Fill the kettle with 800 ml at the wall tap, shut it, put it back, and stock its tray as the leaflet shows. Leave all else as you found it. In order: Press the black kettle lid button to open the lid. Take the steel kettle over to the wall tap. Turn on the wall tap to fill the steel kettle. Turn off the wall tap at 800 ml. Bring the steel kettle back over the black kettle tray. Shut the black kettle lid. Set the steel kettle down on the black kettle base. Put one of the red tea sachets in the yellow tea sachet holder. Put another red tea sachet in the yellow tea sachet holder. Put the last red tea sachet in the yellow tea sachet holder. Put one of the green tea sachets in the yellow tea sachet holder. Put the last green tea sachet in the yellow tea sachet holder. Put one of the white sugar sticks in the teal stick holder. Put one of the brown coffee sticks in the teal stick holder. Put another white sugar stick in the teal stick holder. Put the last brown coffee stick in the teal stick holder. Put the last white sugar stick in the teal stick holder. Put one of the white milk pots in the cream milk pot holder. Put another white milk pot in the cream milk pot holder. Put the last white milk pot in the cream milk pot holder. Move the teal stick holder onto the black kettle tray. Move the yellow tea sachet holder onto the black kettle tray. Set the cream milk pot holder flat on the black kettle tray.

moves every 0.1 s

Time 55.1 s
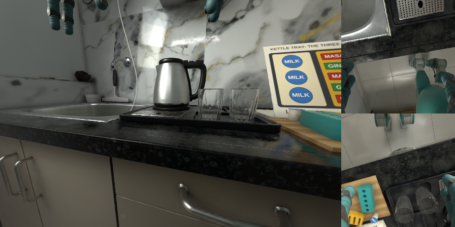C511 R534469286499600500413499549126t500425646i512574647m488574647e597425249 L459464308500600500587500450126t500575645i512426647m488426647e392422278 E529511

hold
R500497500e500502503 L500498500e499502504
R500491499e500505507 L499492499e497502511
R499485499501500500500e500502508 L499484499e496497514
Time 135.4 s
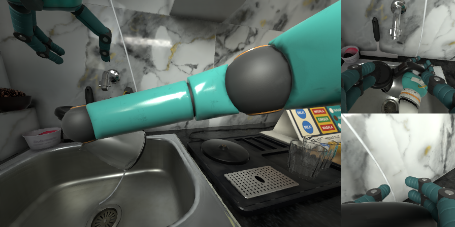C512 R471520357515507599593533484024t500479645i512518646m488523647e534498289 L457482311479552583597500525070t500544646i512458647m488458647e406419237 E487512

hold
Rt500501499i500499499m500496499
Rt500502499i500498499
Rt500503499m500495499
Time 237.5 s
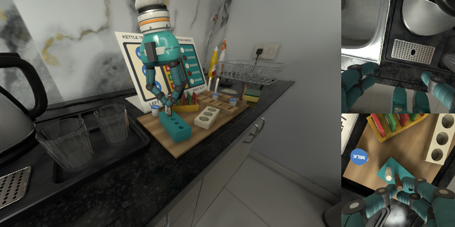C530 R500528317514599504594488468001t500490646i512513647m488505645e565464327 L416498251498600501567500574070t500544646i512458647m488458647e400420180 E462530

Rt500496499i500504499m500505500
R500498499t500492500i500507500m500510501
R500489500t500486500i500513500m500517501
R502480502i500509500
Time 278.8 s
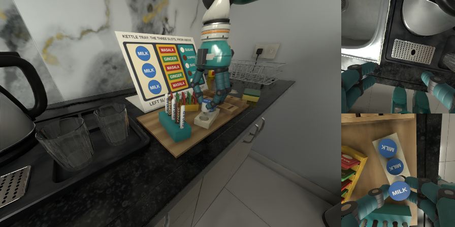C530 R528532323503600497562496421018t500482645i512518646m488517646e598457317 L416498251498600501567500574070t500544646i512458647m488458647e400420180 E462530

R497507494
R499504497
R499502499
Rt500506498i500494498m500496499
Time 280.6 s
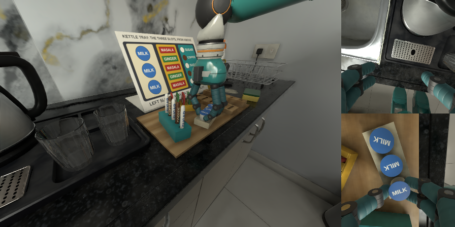C530 R527540320505600498562495422018t500482645i512518646m488517646e595462319 L416498251498600501567500574070t500544646i512458647m488458647e400420180 E462530

Rt500499500i500499500m500499500
Rt500498500i500501500m500501500
Rt500497500i500503500m500503500
Rt500497500i500504500m500504500
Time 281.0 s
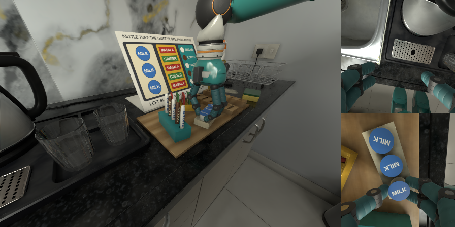C530 R527541320505600498562495422022t500479645i512519647m488518646e595462319 L416498251498600501567500574070t500544646i512458647m488458647e400420180 E462530

R500499500t500492500i500508500m500509500
R500492500t500484500i500516500m500517500
R498484499500501500500t500478500i500522500m500523500
R487483496500504501500t500474500i500526500m500527500
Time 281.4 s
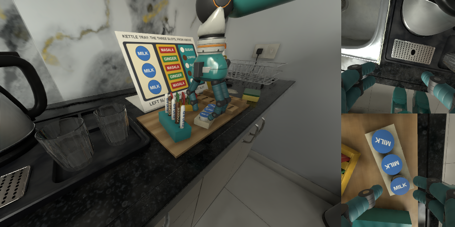C530 R526537320505600498562495422052t500464645i512534647m488534647e596460319 L416498251498600501567500574070t500544646i512458647m488458647e400420180 E462530

R474486493501507502500t500472500i500527500m500528500
R463490490501509502500t500472500i500526500m500528500e470505512
R459495488501510502500t500481501i500522500m500522500e464507513
R463499489501509502500i500514499
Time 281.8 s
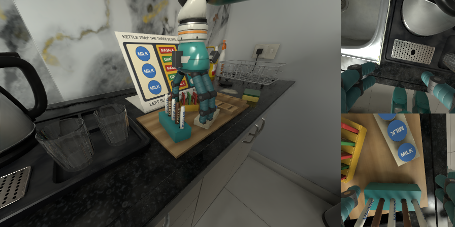C530 R512533316502600499552498414120t500431646i512567647m488569647e584462324 L416498251498600501567500574070t500544646i512458647m488458647e400420180 E462530

R472504492501508502500t500496500i500507499m500505499
R484507496t500495499
R495511498t500497499
R499510500500501500500m500501500
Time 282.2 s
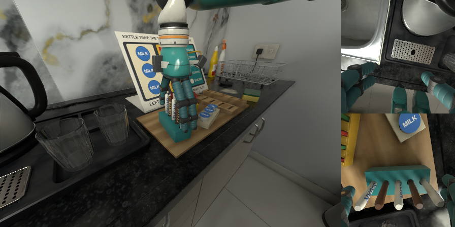C530 R504536314500600500545500411126t500425646i512574647m488573646e576466326 L416498251498600501567500574070t500544646i512458647m488458647e400420180 E462530

R500506500
hold
hold
hold
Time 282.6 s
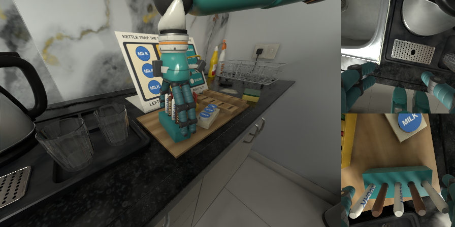C530 R504537314500600500544499410126t500425645i512574647m488574646e576467326 L416498251498600501567500574070t500544646i512458647m488458647e400420180 E462530

R500505500t500509500i500492500m500491500
R500511500500499501500t500512500i500488500m500488500
R500512501t500511500i500489500m500489500
R500509500t500503500i500500501m500500501
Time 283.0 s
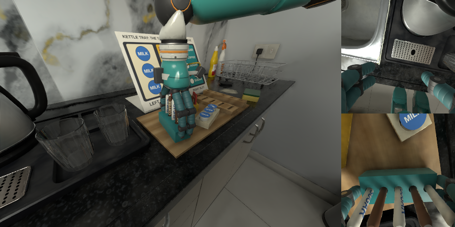C530 R504541314500600500545500411109t500436646i512563647m488563647e576469326 L416498251498600501567500574070t500544646i512458647m488458647e400420180 E462530

R500506500t500508502i500494502m500494502
Rt500517503i500487502m500487502
Rt500512502i500489501m500489501
Rt500512501i500488501m500488501
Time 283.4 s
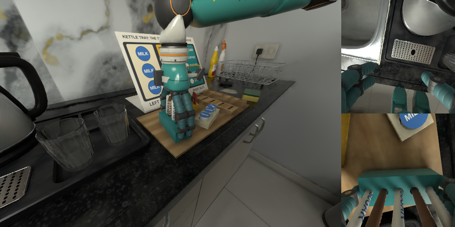C530 R504542314500600500545500411105t500440647i512562648m488562648e576470326 L416498251498600501567500574070t500544646i512458647m488458647e400420180 E462530

R500501500t500513501i500487501m500487501
Rt500514501
Rt500515502i500486502m500486502
R499499500t500516501i500485502m500485502
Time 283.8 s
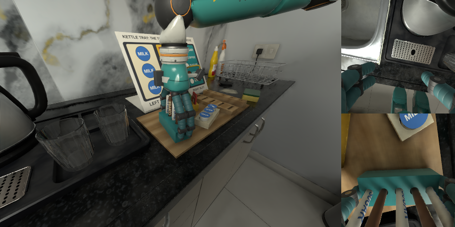C530 R504542314500600500545500411104t500440647i512562647m488562647e576470326 L416498251498600501567500574070t500544646i512458647m488458647e400420180 E462530

R496487502t500517501i500484502m500484502
R490474504500499500500t500518501m500483502
R480467508501497500500t500519501i500483502
R470468511500497500500t500520501i500482502m500482502
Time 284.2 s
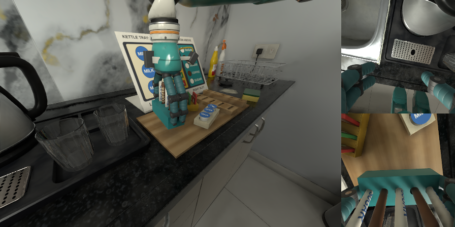C530 R497531316499600500548501412104t500440647i512562647m488562647e572466326 L416498251498600501567500574070t500544646i512458647m488458647e400420180 E462530

R463471513500497500500
R460474514500496500500t500522501i500480502m500480502
R459478515500496500500
R458482515501496500500t500524501i500479502m500479502
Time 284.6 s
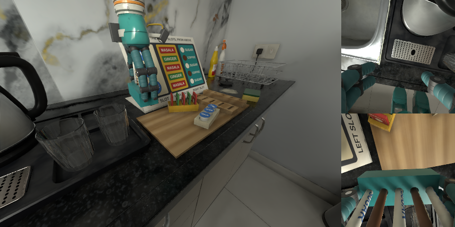C530 R482521322500600499552500414104t500440647i512562647m488562647e557464327 L416498251498600501567500574070t500544646i512458647m488458647e400420180 E462530

R456486515501495500500
R455489516501495500500
R455496517501496500500
R456504516500496500500
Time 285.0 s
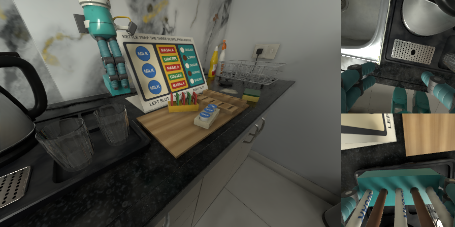C530 R460517329501600499558499419104t500440647i512562647m488562647e536463324 L416498251498600501567500574070t500544646i512458647m488458647e400420180 E462530

R462517514500497501500
R470527511501497501500
R483528507
R494523503
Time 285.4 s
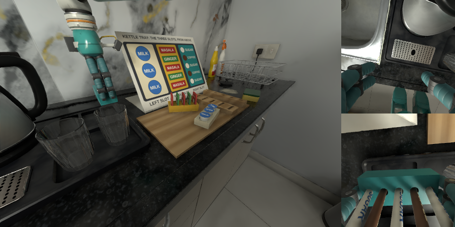C530 R449527333500600499561499421104t500440647i512562647m488562647e522467317 L416498251498600501567500574070t500544646i512458647m488458647e400420180 E462530

R499515501
R500508500501499501500
hold
hold
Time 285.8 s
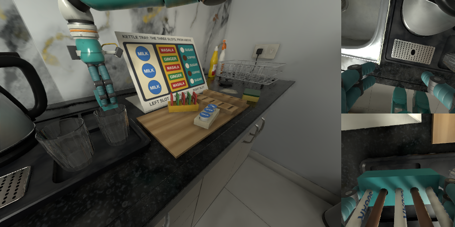C530 R448530333499600500562500421104t500440647i512562647m488562647e522470317 L416498251498600501567500574070t500544646i512458647m488458647e400420180 E462530

hold
R499504502
R497507503500500499500
R496508502
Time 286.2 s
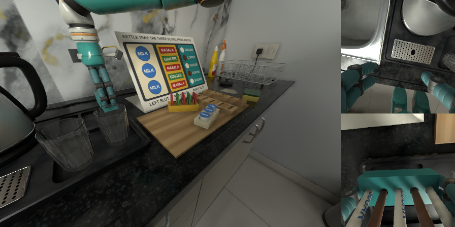C530 R448533334500600500562500421104t500440647i512562647m488562647e520471317 L415498251498600501567500574070t500544646i512458647m488458647e400420180 E462530

R496508502
R498513501
R500517500
R500515500
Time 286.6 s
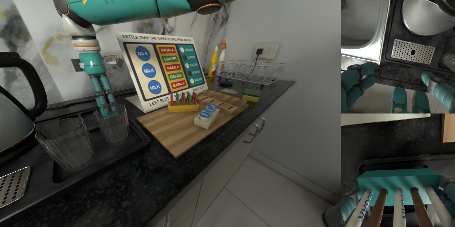C530 R447539335501600500562500421104t500440647i512562647m488562647e519473315 L416498251498600501567500574070t500544646i512458647m488458647e400420180 E462530

R500509500
R500506500
R500506500
R500506500
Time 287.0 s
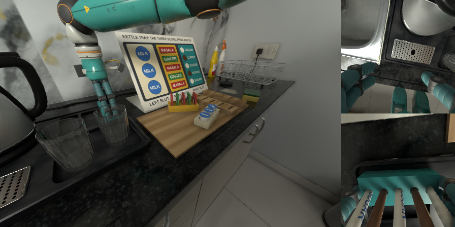C530 R447542335500600500562500421104t500440647i512562647m488562647e518475315 L416498251498600501567500574070t500544646i512458647m488458647e400420180 E462530

R499506500
R499503500
hold
hold
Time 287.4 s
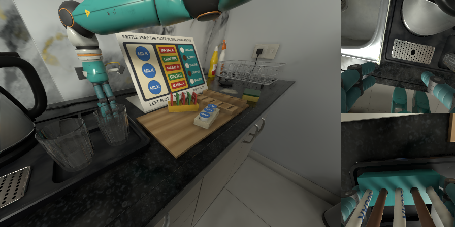C530 R447543335500600500562500422104t500440647i512562647m488562647e518476315 L416498251498600501567500574070t500544646i512458647m488458647e400420180 E462530

R500500499499500500500t500512502i500489502m500489502
Rt500501500i500500501m500500501
Rt500499500i500502500m500502500
Rt500498500i500502500m500502500
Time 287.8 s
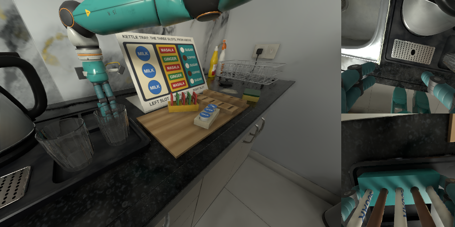C530 R447543335500600499562499422107t500439646i512564648m488564648e518476315 L416498251498600501567500574070t500544646i512458647m488458647e400420180 E462530

R500499500t500497500i500503500m500503500
R500497500t500490500i500508500m500508500
R500485501t500489500i500508500m500508500
R502471501500498500500t500493500
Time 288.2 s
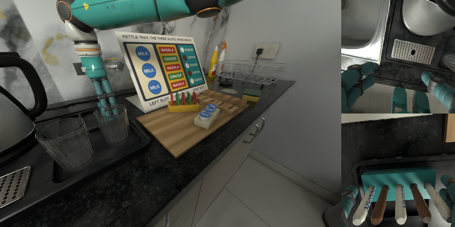C530 R447538335500600499562499422126t500428646i512573647m488572647e518475315 L416498251498600501567500574070t500544646i512458647m488458647e400420180 E462530

R511461502500493500500t500496499i500502499m500502499
R522459503500488500500
R533464505500484500500
R541473506500482500500i500501500m500501500
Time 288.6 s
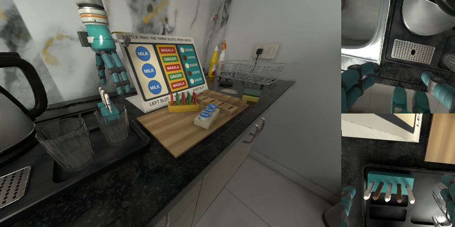C530 R458522336500600500577500436126t500426646i512573646m488573646e529466321 L416498251499600501567500574070t500544646i512458647m488458647e400420180 E462530

R547482507500481499500
R550488507499480499500
R550495508499479500500
R551499508499478500500
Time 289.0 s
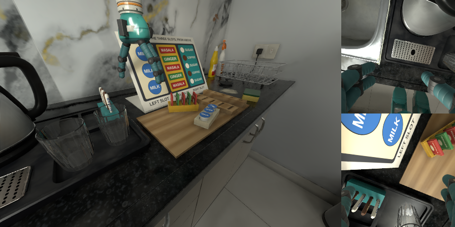C530 R480518340500600501593500463126t500425646i512574647m488574647e551462327 L415498251499600501567500574070t500544646i512458647m488458647e400420180 E462530

R551504507499479499500
R550508507499480499500
R548514508499481500500e545497496
R546520507500482500500
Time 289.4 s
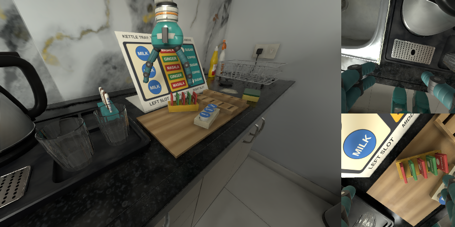C530 R502522343500600500600500493126t500425646i512574647m488574647e572461326 L415498251499600501567500574070t500544646i512458647m488458647e400420180 E462530

R540528506500483500500
R531532505500486500500
R518529503500491500500
R506521501500496500500
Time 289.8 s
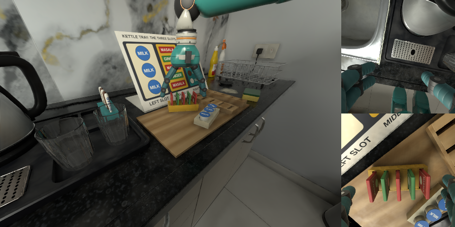C530 R513534345500600500599500511126t500425646i512574647m488574647e584464324 L416498251498600501567500574070t500544646i512458647m488458647e399420180 E462530

R500513500
R499508500
R500504500500500500500
hold
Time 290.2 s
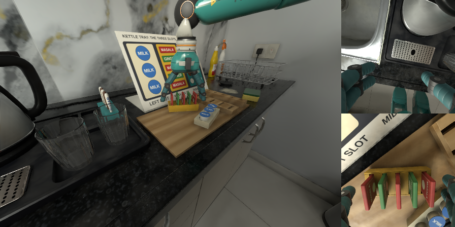C530 R513538345500600500599500512126t500425646i512574647m488574647e584466324 L415498251498600501567500574070t500544646i512458647m488458647e399420180 E462530

hold
R500506500t500504500i500496500m500496500
R499512500t500512500i500488500m500488500
R499512500m500489500
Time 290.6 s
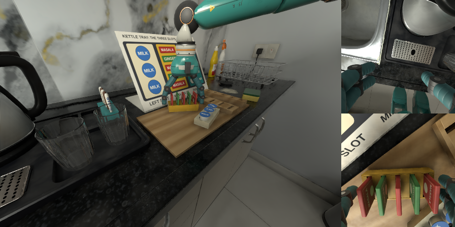C530 R513541345500600500599500511115t500434646i512566647m488565647e583467324 L415498251498600501567500574070t500544646i512458647m488458647e399420180 E462530

R500509500t500508500
R500507499t500503501i500498501m500498501
Rt500513502i500490502m500490502
R500501500t500524503i500482503m500482503
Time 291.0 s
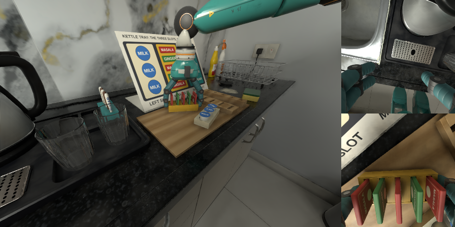C530 R513543345500600500599500511105t500439647i512561648m488561648e583468324 L416498251498600501567500574070t500544646i512458647m488458647e399420180 E462530

Rt500525501i500481502m500480502
Rt500526500i500479501m500479501
Rm500479501
Ri500479501
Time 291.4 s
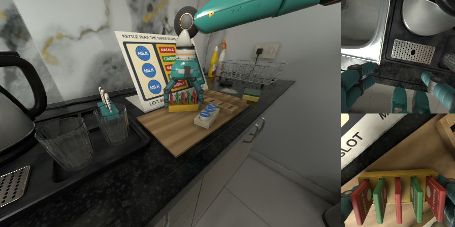C530 R513543345500600500599500511104t500439646i512561647m488561648e583468324 L415498251498600501567500574070t500544646i512458647m488458647e399420180 E462530

R499498500
R494488499500502500500
R487476497500505500500t500525501i500481502m500480502
R476471494500509500500t500524501m500481502
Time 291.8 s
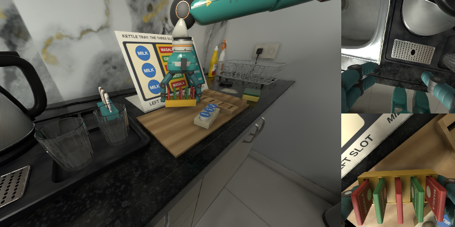C530 R510538344500600500600500508104t500439646i512560647m488560648e581467325 L416498251498600501567500574070t500544646i512458647m488458647e399420180 E462530

R466471492500511500500t500523501i500482502
R460473491500513500500m500482501
R458475490500515500500
R457477490500516500500t500522501e459493503
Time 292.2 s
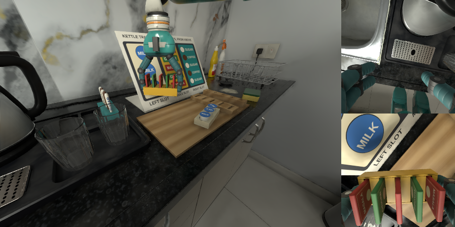C530 R492525339500600500599500485104t500439646i512561647m488561647e568465327 L416498251498600501567500574070t500544646i512458647m488458647e399420180 E462530

R456480490500516500500e458492501
R455482489500517500500
R455485489500518500500t500521501i500483502m500483502
R454486490501518500500
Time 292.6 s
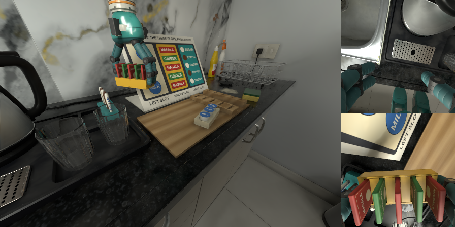C530 R472517335500600500591500459104t500439646i512561647m488561647e548462326 L415498251498600501567500574070t500544646i512458647m488458647e400420180 E462530

R454489489501517500500
R453493488500517501500
R452497488500517501500
R453505489501516500500
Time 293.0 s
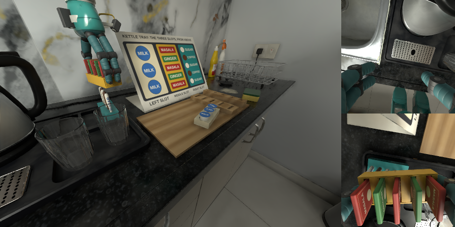C530 R451515329500600499577499437104t500439646i512561647m488561647e527461320 L416498251498600501567500574070t500544646i512458647m488458647e399420180 E462530

R457513490501514500500
R465525492500513501500
R474534494501511501500
R486532497501508501500
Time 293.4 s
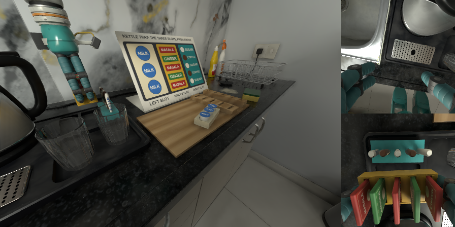C530 R437527326500600500564500424104t500439646i512561647m488561647e510466310 L415498251498600501567500574070t500544646i512458647m488458647e400420180 E462530

R495523499500505501500
R499514500
R500508499
R500503500
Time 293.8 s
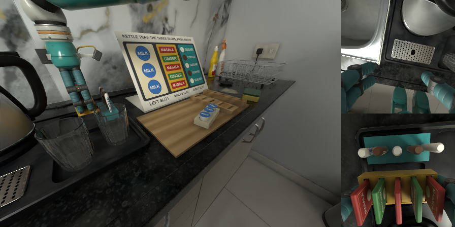C530 R436532326500600500562500422104t500439646i512561647m488561647e509470309 L416498251498600501567500574070t500544646i512458647m488458647e400420180 E462530

hold
R500500500
R500500500500501500500
hold
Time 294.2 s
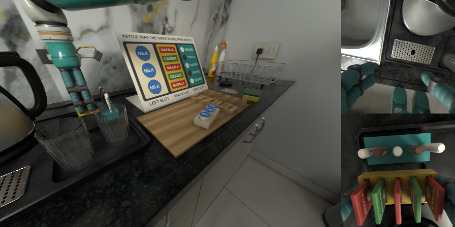C530 R436532326500600500561500421104t500439646i512561647m488561647e509470309 L415498251498600501567500574070t500544646i512458647m488458647e399420180 E462530

hold
R501506499501499499500
R502513498
R502517498501500499500
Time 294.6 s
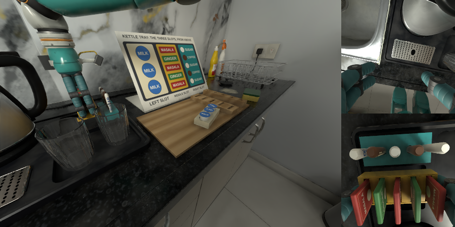C530 R437536325501600501562500421104t500439646i512561647m488561647e509471309 L415498251498600501567500574070t500544646i512458647m488458647e399420180 E462530

R501516500i500484501
R500513500
R500509500
R500506500t500520501
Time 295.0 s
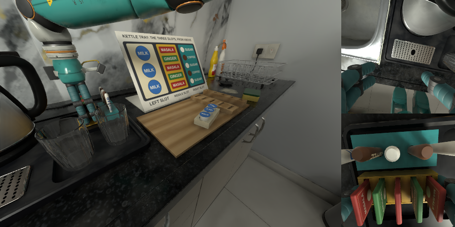C530 R437541325501600501562500421104t500439646i512561647m488561647e508474308 L416498251498600501567500574070t500544646i512458647m488458647e400420180 E462530

R500506500i500485502m500484502
R500505500
R501506500t500519502
R501506501
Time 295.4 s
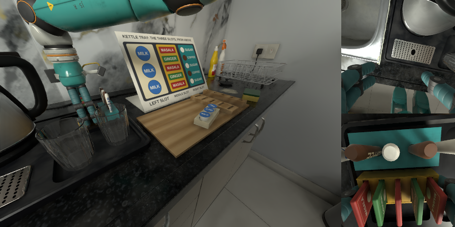C530 R436543325501600502562501421104t500439646i512561647m488561647e508475308 L415498251498600501567500574070t500544646i512458647m488458647e399420180 E462530

hold
hold
hold
R501495501t500520502
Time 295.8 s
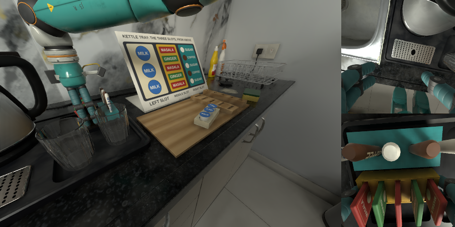C530 R436543325501600501562501421104t500439646i512561647m488561647e508476308 L415498251499600501567500574070t500544646i512458647m488458647e399420180 E462530

R501488501
R501485501
R500485500t500521501i500484502m500483502
R500490500
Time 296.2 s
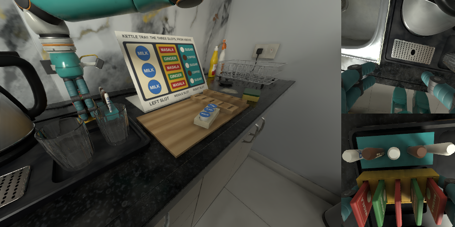C530 R437537326501600501562500421104t500439646i512561647m488561647e509473309 L416498251498600501567500574070t500544646i512458647m488458647e399420180 E462530

R500494500
hold
hold
hold
